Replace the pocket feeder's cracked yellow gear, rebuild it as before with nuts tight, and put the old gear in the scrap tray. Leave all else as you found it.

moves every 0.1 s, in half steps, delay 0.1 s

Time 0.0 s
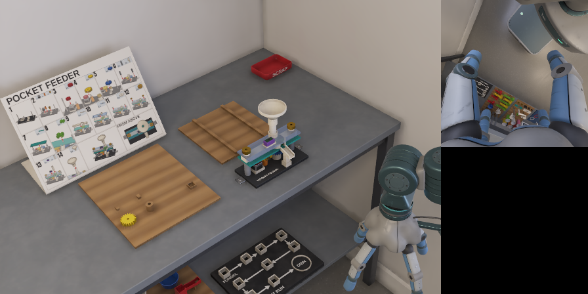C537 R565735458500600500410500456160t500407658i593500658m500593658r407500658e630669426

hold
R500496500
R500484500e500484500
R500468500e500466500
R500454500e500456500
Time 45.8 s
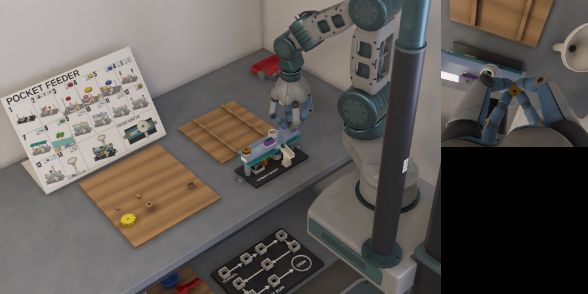C537 R531751608500600500597499524019t500481657i519500657m500519658r481500656e576643570

R500498500498390500500t500513493i479500489m500478488r518500490
R500498500500390500500
R500498500500392500500
R500498500500392500500
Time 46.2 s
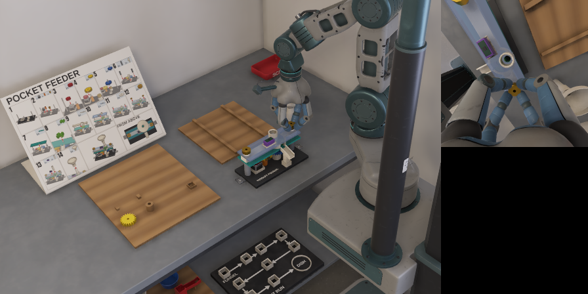C537 R531751608500600500549500587018t500482657i519500657m500519658r481500656e577643572

R500498500500390500500
R500498500500390500500
R500498500498390500500
R500498500498390500500
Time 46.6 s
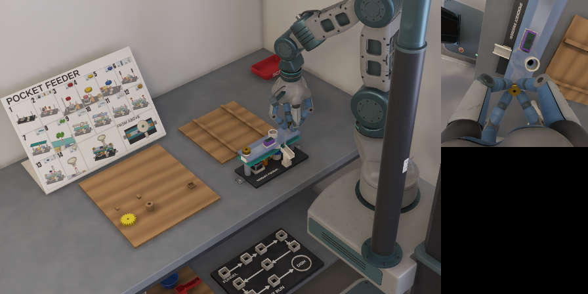C537 R531751608500600501472499596018t500482657i518500657m500519658r481500656e579643573

R500498500500390500500
R500498500500392500500
R500498500500392500500
R500498500500390500500
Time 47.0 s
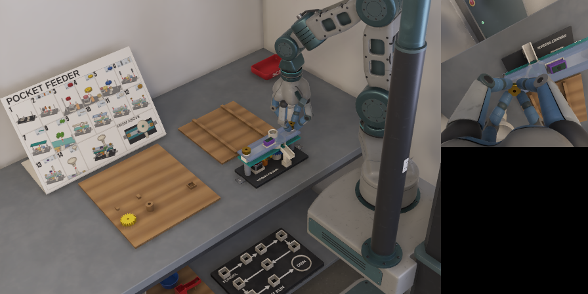C537 R531751608500600500416500555018t500482657i518500657m500519658r481500656e580643574

R500498500500390500500
R500498500502390500500
R500498500502390500500
R500498500500392500500
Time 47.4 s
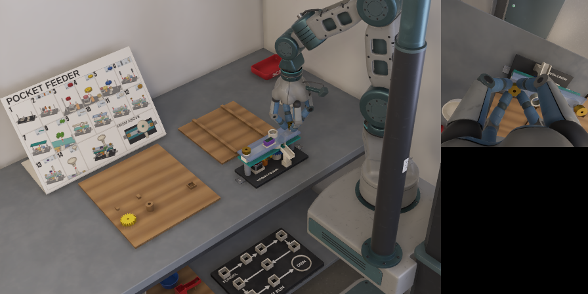C537 R531750608499600500405499468018t500482656i519500657m500519658r481500656e581644575

R500500500500392500500
R500500500500390500500
R500498500500390500500
R500500500500390500500
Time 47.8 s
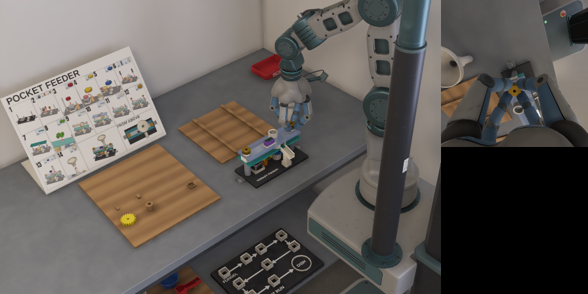C537 R531750608500600500457499409018t500482656i519500657m500519658r481500656e581644576

R500500500502390500500
R500498498502392500500
R500496500500400500500
R500490500500436500500
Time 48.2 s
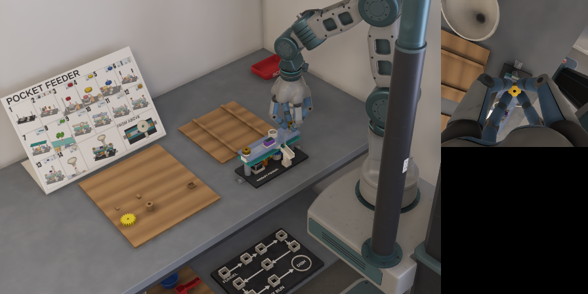C537 R531750608500600500527500404018t500482656i519500657m500519658r481500656e581644576

R500484500500474500500
R500488500
Rt500508497i485500493m501484492r512500495
R500500500500502500500m501484492
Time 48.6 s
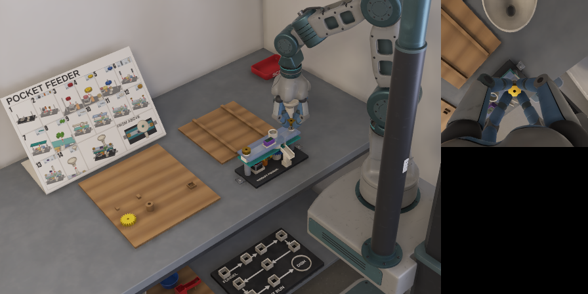C537 R531748608500600500562500421018t500482656i519500657m500519658r481500656e583644575

Rr512500494
Rt500509496i485500492m501484492
R507494503500512500500
R518486509500532500500
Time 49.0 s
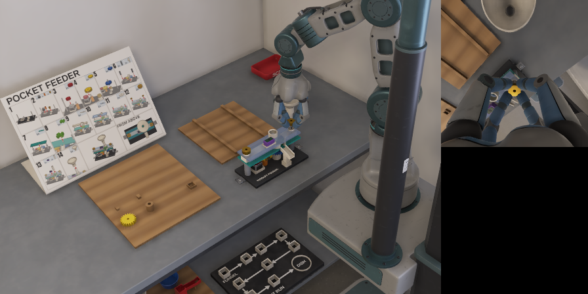C537 R531748608500600500561500421019t500481657i519500657m500519658r481500657e583644575

R536486517500560500500
R552492524500586500500t500510495i483500491m501482491r514500493
R558500527500604500500t500512494i481500489m501480489r516500491
R558504527500608500500t500513493i479500488m501478487r518500490e530500498
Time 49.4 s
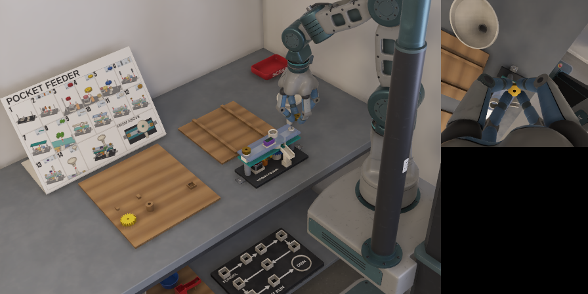C537 R538746611500600500524500403019t500481657i519500657m500519658r481500656e587643573

R552512524500610500500t500513494m501478488
R547524521500610500500m501478488
R536538517500610500500m501478488
R525548513500608500500
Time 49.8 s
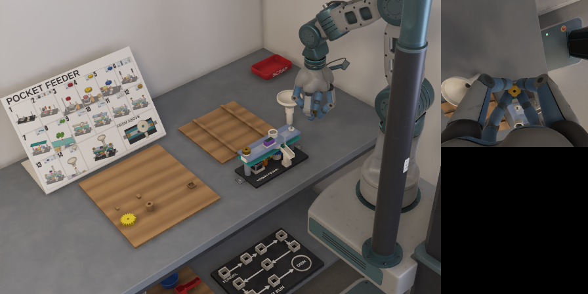C537 R550748616500600500447500415018t500482657i518500657m500519657r481500656e592643573

R516560507500608500500
R507570503500608498500
R500572500500588498500e464516544
R500566500500552500500
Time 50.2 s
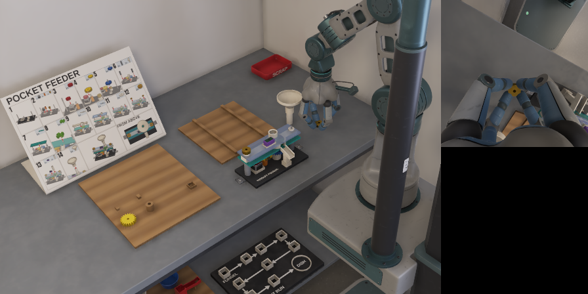C537 R553761618500600500402500480018t500482657i518500657m500519657r481500656e586644579

R502552500502522502500
R500534500
R500518498
R500506498500500500500
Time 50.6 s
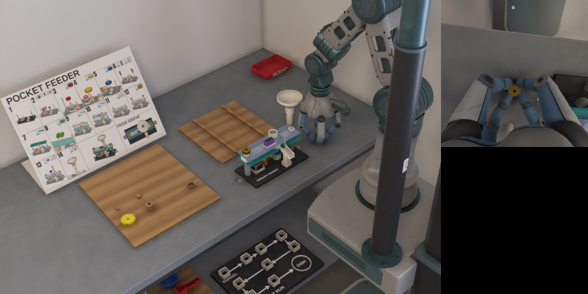C537 R553773618500600500400500504018t500482657i518500657m500519657r481500656e580648587

Rt500511495i481500490m501480490r516500492
Rt500513493i479500488m501478488r518500490
Rm501478488
Rt500510495i484500492m501483492r514500493
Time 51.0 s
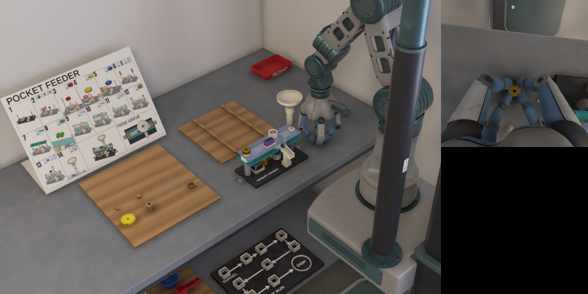C537 R553773618500600500400500504018t500481657i518500657m500519657r481500656e580648587

R500500500t500503499i495500498m500494498r505500498
Rt500499500i501500500m500501500r499500500
Rt500497500i503500500m500503500r497500500
Rt500495500i505500500m500505500r495500500
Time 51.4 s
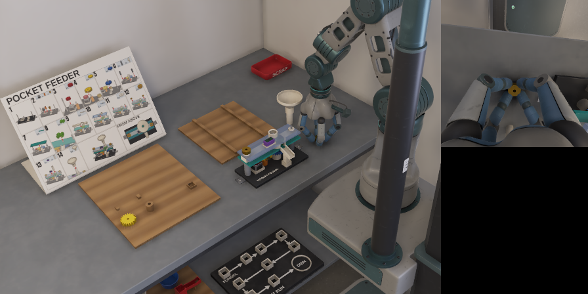C537 R553773618500600500400500504020t500480657i520500658m500519658r480500657e580648587

Rt500492500i509500500m500510500r491500500
Ri510500500m500510500r493500501
Ri509500500m500509500r496500501
Ri506500500m500506500
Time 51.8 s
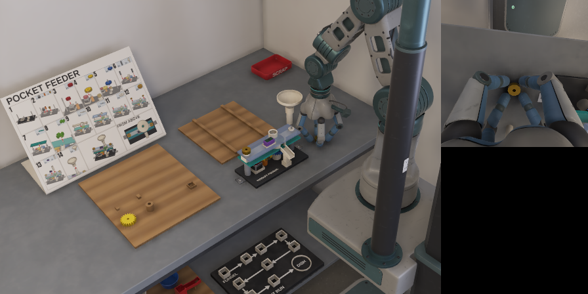C537 R553773618500600500400500504036t500473657i527500657m500527657r472500657e580648587

Rm500504500
Ri499500500m500499500
Ri497500500m500497500
Ri496500500m500496500
hold
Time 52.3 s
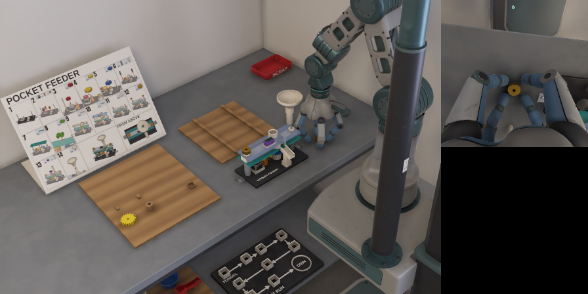C537 R553773618500600500400500504041t500471657i531500657m500531657r472500657e580648587

R500488500
R500468500
R498440498500520500500t500499500i501500500m500501500r499500500
R493416495500552500500
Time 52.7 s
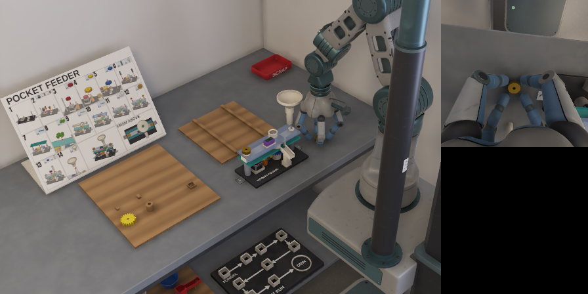C537 R553770618500600500400500504038t500471657i528500657m500529657r471500658e582647585

R479406488500580500500
R463410477498596500500
R449428467498604500500
R437450460498606500500
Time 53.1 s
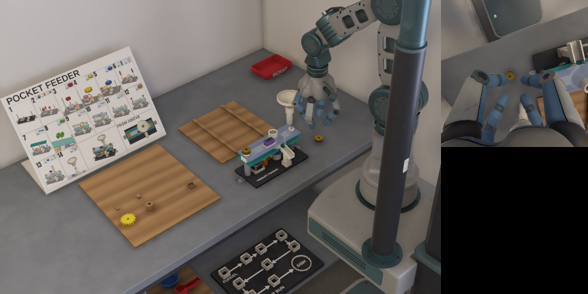C537 R549752615500600501415499553040t500470657i529500657m500530657r471500658e589643573

R430470455498608500500
R428486455498606500500e469500500
R430494455500606498500
R430498455500606500500
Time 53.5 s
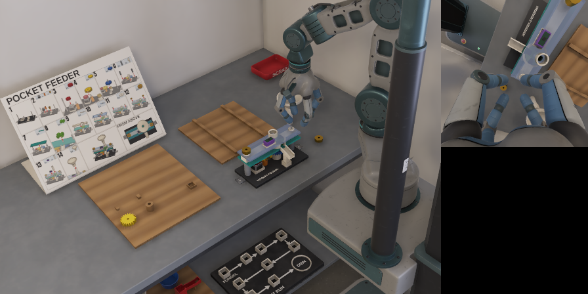C537 R535744606500600500477500597040t500470657i529500657m500530657r471500658e586643569

R427500453500606502500
R427500453498604502500
R425500452498604500500
R422500448500606500500
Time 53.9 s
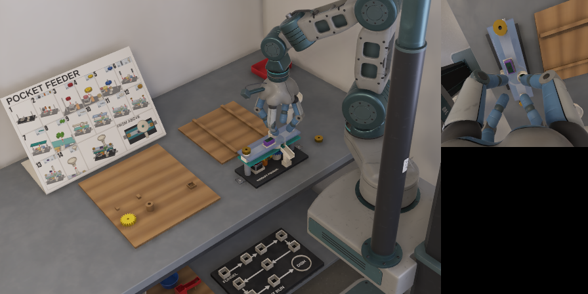C537 R520744597500600500552500586040t500470657i529500657m500530657r471500658e576643569

R420500447500600500500
R420500449500590502500e439502492
R435506458500572502500
R460516473500550502500
